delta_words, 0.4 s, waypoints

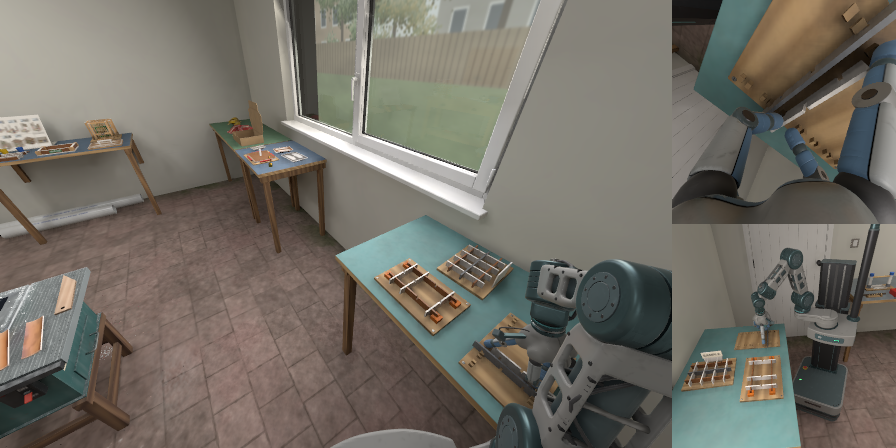R 512 658 265, 18 95 -28, 84 0 55, 11, tips 0 -15 157, 125 0 138, 0 15 158, -124 0 138. Base. Camera 713, 0 57 82, 100 0 0

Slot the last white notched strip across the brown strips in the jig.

R right 29 up 5 near 44 tipaway 0t500500500i500500500m500500500r500500500 B500500500
